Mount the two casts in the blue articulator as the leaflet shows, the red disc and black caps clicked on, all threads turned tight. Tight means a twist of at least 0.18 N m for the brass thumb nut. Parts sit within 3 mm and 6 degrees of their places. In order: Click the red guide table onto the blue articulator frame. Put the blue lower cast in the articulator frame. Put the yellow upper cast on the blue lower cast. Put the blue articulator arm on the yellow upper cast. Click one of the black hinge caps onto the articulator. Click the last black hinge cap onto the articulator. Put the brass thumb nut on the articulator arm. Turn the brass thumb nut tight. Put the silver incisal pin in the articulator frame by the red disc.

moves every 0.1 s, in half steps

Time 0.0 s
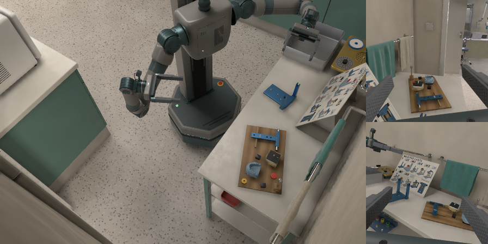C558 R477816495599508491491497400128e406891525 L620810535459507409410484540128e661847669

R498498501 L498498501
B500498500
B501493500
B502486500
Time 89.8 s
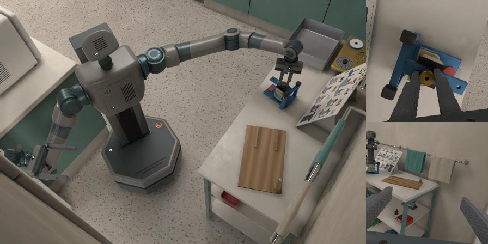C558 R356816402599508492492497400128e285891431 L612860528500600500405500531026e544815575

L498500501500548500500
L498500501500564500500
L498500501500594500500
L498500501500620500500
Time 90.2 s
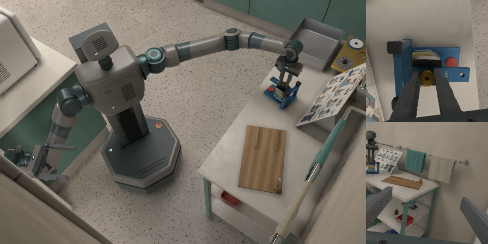C558 R356816402599508492492497400128e285891431 L612860528500600500427500569026e544815575

L498500501500636500500
Re498500501 L498500501501642502500e500494497
L498500501500644500500
L498500501500630500500
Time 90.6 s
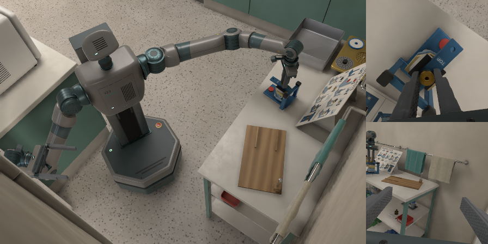C558 R356816402599508492492497400128e285891431 L612860528500600500502500600026e544814575

L498500501500586500500
hold
hold
hold
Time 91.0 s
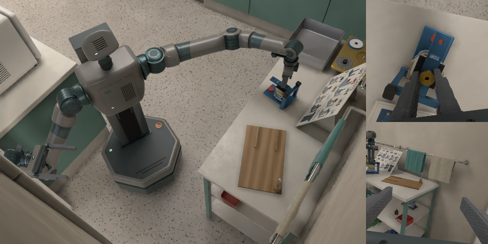C558 R356816402599508492492497400128e285891431 L612860528500600500529500596026e544814575

hold
L498500501500454500511
L498500501500406500500
L498498501500370500500
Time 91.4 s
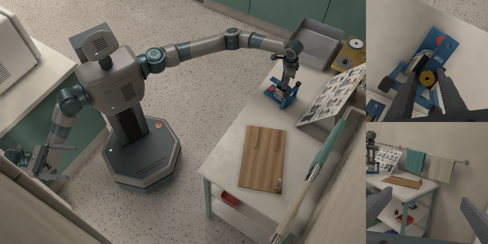C558 R356816402599508492492497400128e285891431 L612860528500600500497500600037e544814575

L497496502500360500500
L497496502500358500500
L497496502500358500500
L498498501500358500500
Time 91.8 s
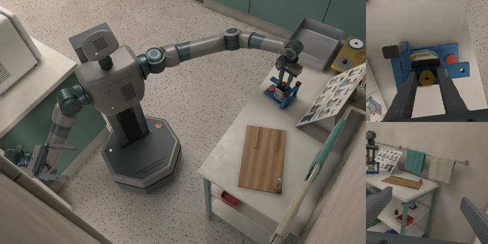C558 R356815402599508492492497400128e285891431 L612860529500600500423500564037e544815575

L498498501500358500500
L498498501500358500500
L498496501502358499500
L498496501502358499500e500496497
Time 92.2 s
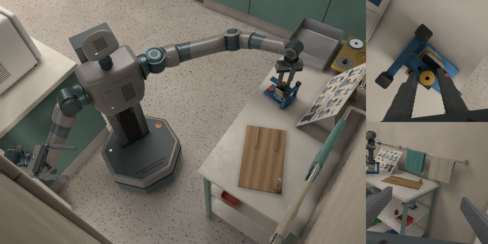C558 R356815402599508492492497400128e285891431 L612860529500600500401500485037e545815574

L498498501502358499500
L498498501499358498500
L498498501499358498500
L497496500499358498500
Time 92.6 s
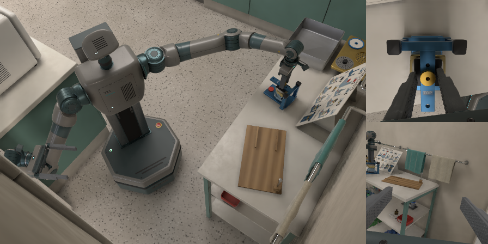C558 R356816402599508492492497400128e285891432 L612860529500600500446500416037e544815575

L497496500502358499500
L496496501502358499500
L498496501500358500500
L498496501500358500500
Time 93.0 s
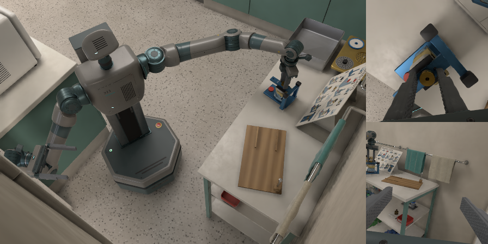C558 R356816402599508492492497400128e285891432 L612860529500600500527500404037e545815574

L498498501500358500500
L497498500502358499500
L497498502502358499500
Re499500498 L497496502502358499500e500496500
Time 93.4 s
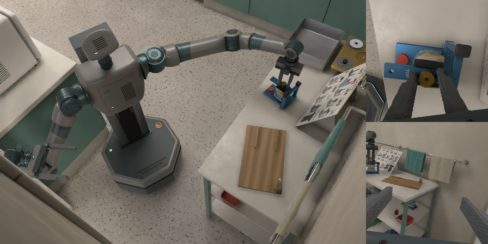C558 R356816402599508492492497400128e285891432 L612860529500600501590501457037e545816574

L497496502500358500500
L498496501499364498500
L497498500500434500500
L497498500500526500483
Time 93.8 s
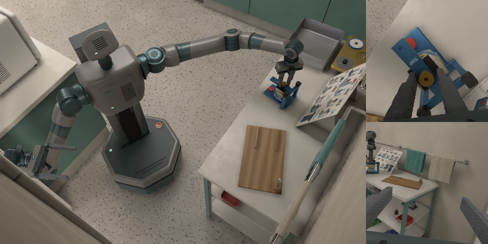C558 R356815402599508492492497400128e285891431 L612860529500600501599500517037e545815574

L497498500500598500500
L498498501500630500500
L498498501500640500500
L498498501500642500491
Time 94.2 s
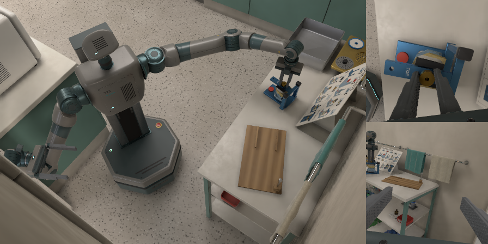C558 R356816402599508492492497400128e285891431 L612860529500600501584500446027e545816574

L498498501498642501500
L497496502500642503500
L497496502501642502500
L497498500500644500500
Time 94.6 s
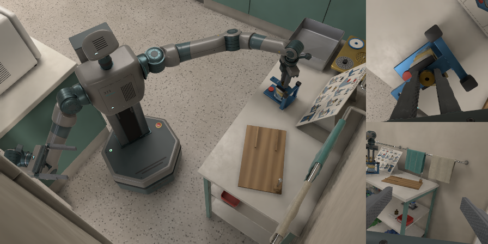C558 R356816402599508492492497400128e285891431 L612860529500600501515501401027e545815574

L496498501500642500500
L496498501500642500500
L497498502500642500500
L498498501500642503500
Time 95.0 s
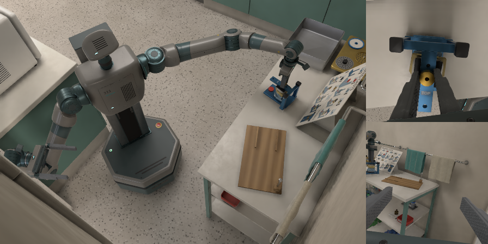C558 R356816402599508492492497400128e285891431 L612860529500600500435501424027e544815575

L498496501501642502500
Re499500498 L498496501500642500500e500492497
L497498502500642500500
L497498502498642501500
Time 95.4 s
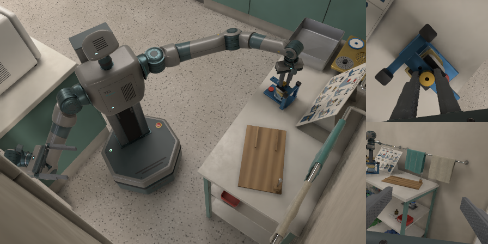C558 R356816402599508492492497400128e285891431 L612860529500600500400500498027e544815575

L497498502501642502500
L498498501501642502500
L498498501501642502500
L498498501501642502500
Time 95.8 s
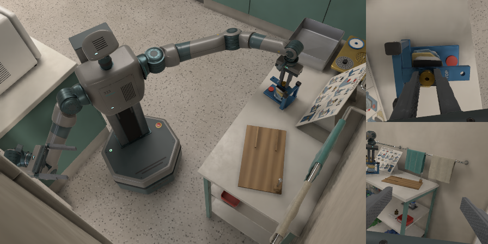C558 R356816402599508492492497400128e285891431 L612860529500600500432500573027e544815575

L498498501501644502500
L498498501500644500500
L498498501500642500500
L498498501500612500500
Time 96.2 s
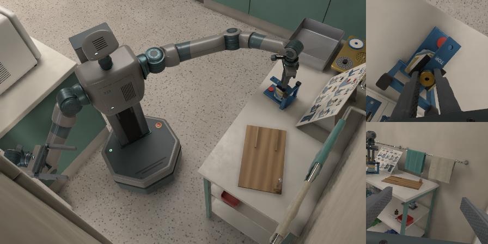C558 R356816402599508492492497400128e285891431 L612860529500600500510500600027e544815575

L498498501500568500500
hold
hold
hold
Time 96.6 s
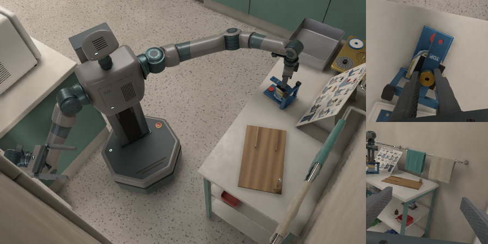C558 R356816402599508492492497400128e285891431 L612860529500600500529500596027e544815575

hold
L497496500500452500511
L497496500502406499500
L498496501502372499500
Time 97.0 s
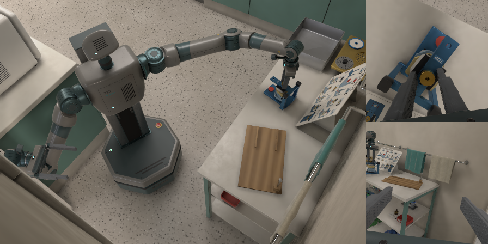C558 R356816402599508492492497400128e285891431 L612860529500600501497499600038e544815575

L498496501502362499500
Re499500498 L498496501500358500500e500496497
L497498500500358500500
L498496501499358498500
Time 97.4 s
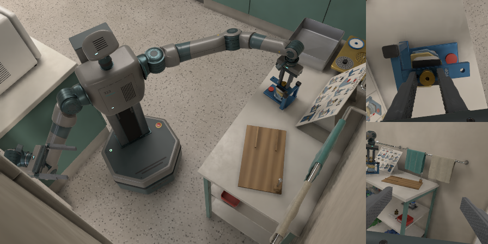C558 R356816402599508492492497400128e285891431 L612860529499600501424499564038e545814574

L497496500499358498500
L498496501500358497500
L498498501502358499500
L497498500500358500500
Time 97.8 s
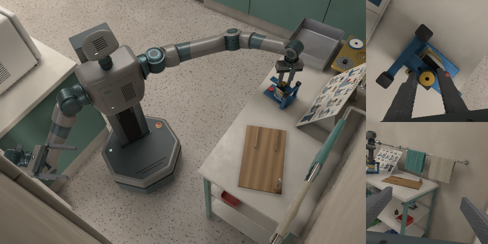C558 R356815402599508492492497400128e285891431 L612860529500600501401500485038e545815574

L497498500499358498500
L497496500499358498500
L497496502500358497500
L497496502502358499500
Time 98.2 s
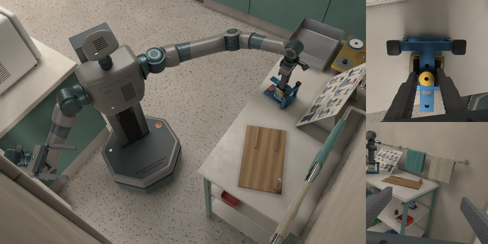C558 R356815402599508492492497400128e285891431 L612860529500600501446500416038e545815574

L498496501500358500500
Re500502500 L497496500500358500500e500496497
L497496500500358500500
L498496501502358499500
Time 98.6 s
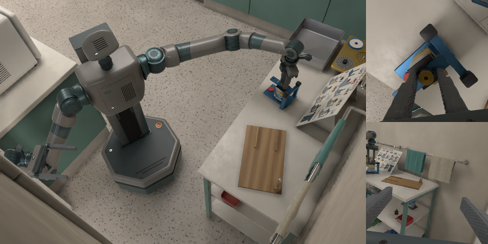C558 R356816402599508492492497400128e285891431 L612860528499600500527501404038e545815574

L498496501500358497500
L498498501500358497500
L497498502499358498500
L496498501500358500500
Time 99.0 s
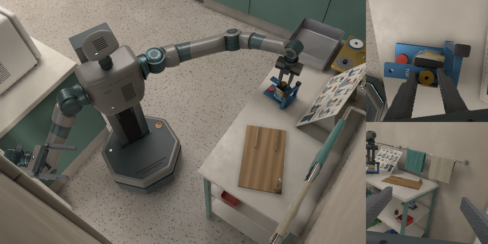C558 R356816402599508492492497400128e285891431 L612860529500600500590500456038e545815574

L497496500500358500500
L497496500500364500500
L497496500500434500500
L497496502500524500483
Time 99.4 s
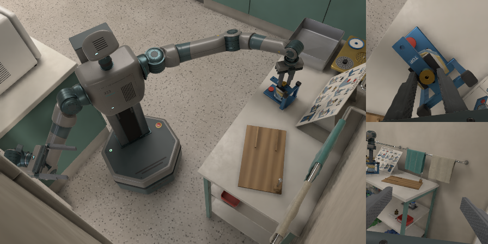C558 R356816402599508492492497400128e285891431 L612859528500600500599500516038e545816574

L498498501500598500500
L498498501500630500500
L498498501500640500500
L498498501500642500500
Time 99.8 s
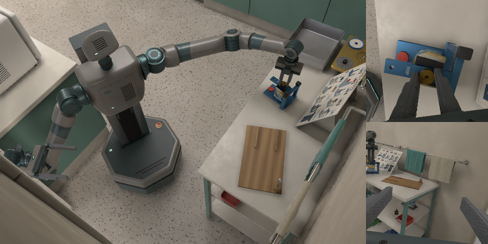C558 R356816402599508492492497400128e285891431 L612859528500600500584500445027e545816574

Re498500501 L498498501500642500500e500492500
Re505502497 L498498501500642500490
L500498500500642500500
L500498500500642500500
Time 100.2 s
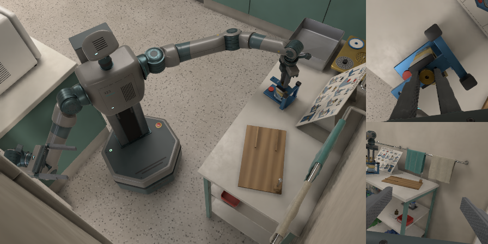C558 R356816402599508492492497400128e285891431 L612859529500600501515501401027e544815575

L500498500500642500500
L500498500500642500500
L499498498500644500500
L499498498500644500500
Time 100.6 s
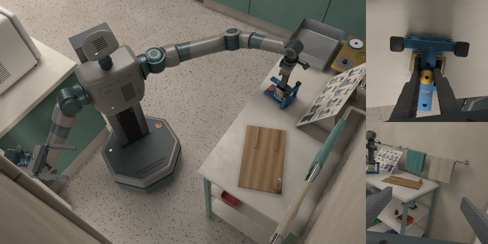C558 R356815402599508492492497400128e285891431 L612859529500600501435500424027e544815575

L499498498500642500500
L499498498500642500500
L499498498500642500500
L499498498500642500500
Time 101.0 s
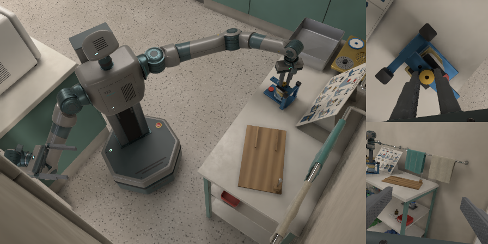C558 R356815402599508492492497400128e285891431 L612859529500600501400500498027e544815575

L499498498501642502500
L499498498501642502500
L496498498501644502500
L496498498498644501500
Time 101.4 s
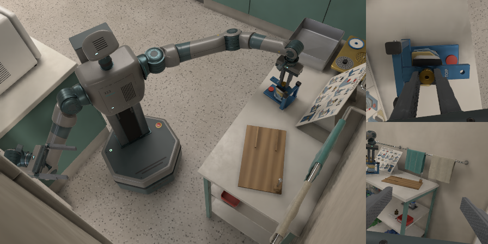C558 R356816402599508492492497400128e285891431 L612859529500600501432500574027e545815574

L496498498498642501500e500494500
L497498500500642500500
L497498500500642500500
L497498500500614500500
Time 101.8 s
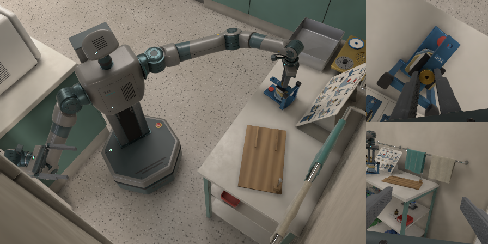C558 R356816402599508492492497400128e286891431 L612860528500600500510500600027e544814575

L497498500500568500500
hold
hold
hold
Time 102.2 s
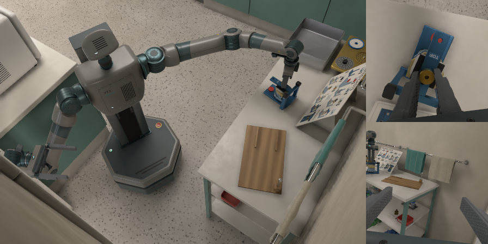C558 R356816402599508492492497400128e285891431 L612860528500600500529500596027e544814575

hold
L497498502500452500510
L497498502500406500500
L497498502502372499500
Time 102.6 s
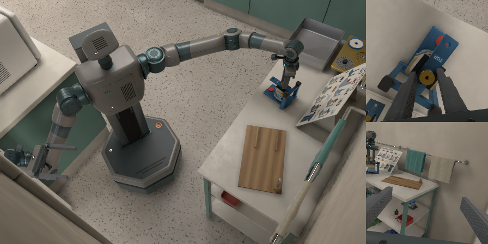C558 R356816402599508492492497400128e285891431 L612860528500600500497500600037e544814575

L498496501502362499500
L497496500500358500500
L498496501499358498500
L498496501499358498500
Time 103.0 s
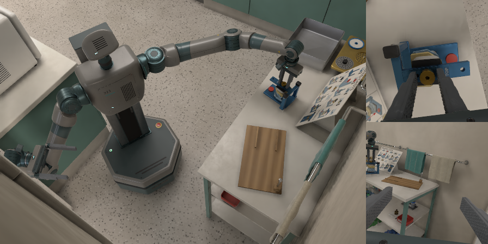C558 R356816402599508492492497400128e285891431 L612860528500600501424500564037e545815574

L497498502499358498500
Re499500498 L496498501500358500500e500496500
L497498500500358500500
L498496501500358500500
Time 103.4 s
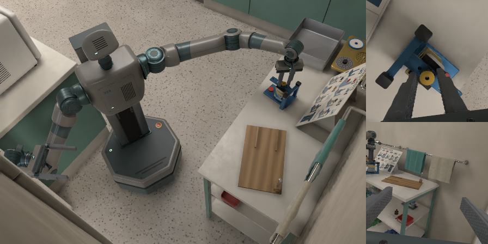C558 R356816402599508492492497400128e285891431 L612860528500600501401500485037e544815575

L498496501502358499500
L498496501500358497500
L498498501500358497500
L497498502499358498500
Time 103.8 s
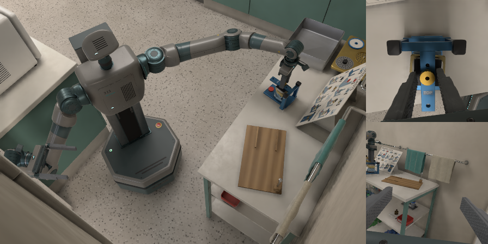C558 R356816402599508492492497400128e285891431 L612860529500600501445501416037e545815574

L497498502499358498500
L496496501500358500500
L497496500500358500500
L497496500500358500500
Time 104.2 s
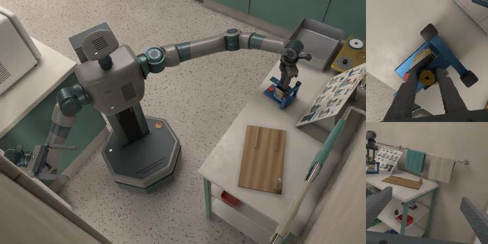C558 R356816402599508492492497400128e285891431 L612859529500600500527500404037e545815574

L498498501502358499500
L497498502502358499500
Re499500498 L497496502500358500500e500496500
L496496501499358498500
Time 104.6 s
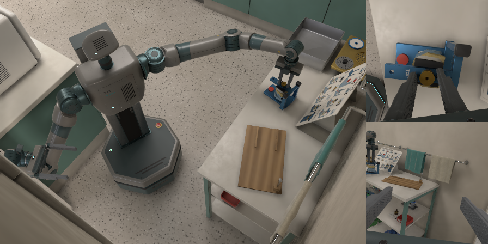C558 R356816402599508492492497400128e285891431 L612860529500600501590500456037e545816574

L498496501499358498500
L497498500502364499500
L498498501500432500500
L497498500500524500483
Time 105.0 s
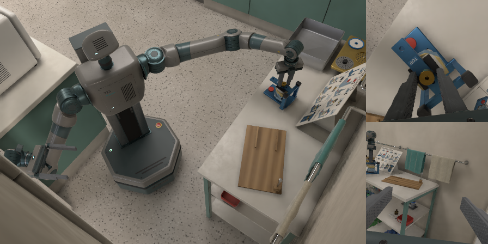C558 R356816402599508492492497400128e285891431 L612860529500600501599500517037e545815574

L497496502500598500500
L497496502500632500500
L497496502501640502500
L497496502501642502500
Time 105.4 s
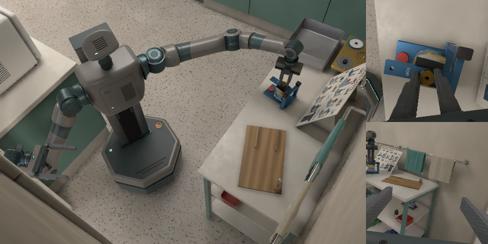C558 R356815402599508492492497400128e285891431 L612860529500600501584500445027e544815575

L497496500501642502500
L496496501498642501490
L496496501498642501500
L496498501500642500500
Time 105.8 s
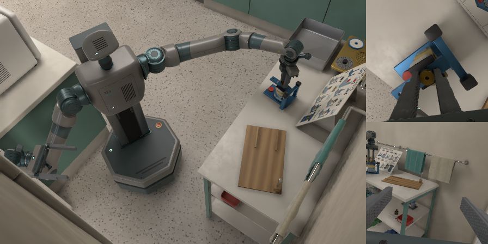C558 R356815402599508492492497400128e285891431 L612860529500600500515500401027e544815575

L498496501500642500500
L498496501501642502500
L498496501501642502500
Re499500498 L496496501500642500500e502492499
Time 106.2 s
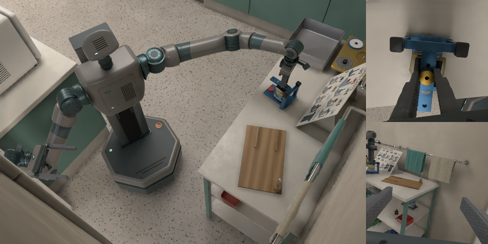C558 R356816402599508492492497400128e285891431 L612860529500600500436500424027e545815574

L496498501500642500500
L497496502500642500500
L498496501500642500500
L498496501500642500500
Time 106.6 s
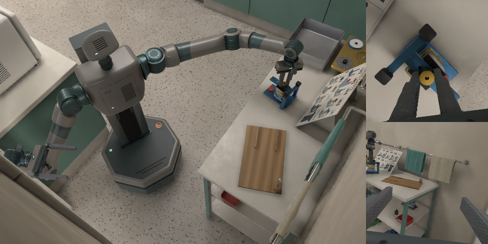C558 R356816402599508492492497400128e285891431 L612860529500600500400500498027e544815575

L498496501500644500500
L497496500500644500500
L496496501500640500500
L496496501500616500500
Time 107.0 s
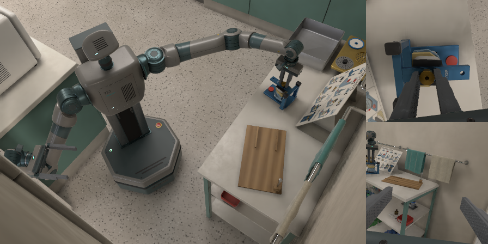C558 R356815402599508492492497400128e285891431 L612860529500600500431500573027e544815575

L496496501500586500500
L498496501500562500500
L498496501500552500500
L498496501500548500500
